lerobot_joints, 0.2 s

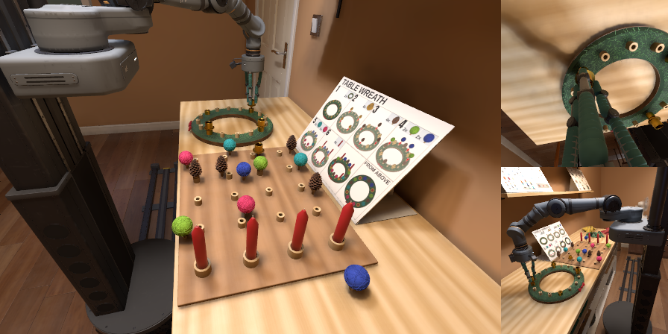R joints -46 11 81 42 -18 67 -15, 576 406 85, 0 0 -100, 53 -85 0, 27. Torso joints 892. Base. Camera 309 -669 457, 20 80 -56, 97 -23 3
{"j1.pos": -46.4, "j2.pos": 10.7, "j3.pos": 81.2, "j4.pos": 42.1, "j5.pos": -18.4, "j6.pos": 66.8, "j7.pos": -14.7, "grip.pos": 21, "t1.pos": 892.2, "forward.pos": 0.0, "left.pos": 0.0, "turn_left.pos": 0.0}

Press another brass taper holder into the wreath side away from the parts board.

{"j1.pos": -45.1, "j2.pos": 9.0, "j3.pos": 85.1, "j4.pos": 37.6, "j5.pos": -18.7, "j6.pos": 67.5, "j7.pos": -14.5, "grip.pos": 14, "t1.pos": 892.0, "forward.pos": 0.0, "left.pos": -0.2, "turn_left.pos": 0.0}
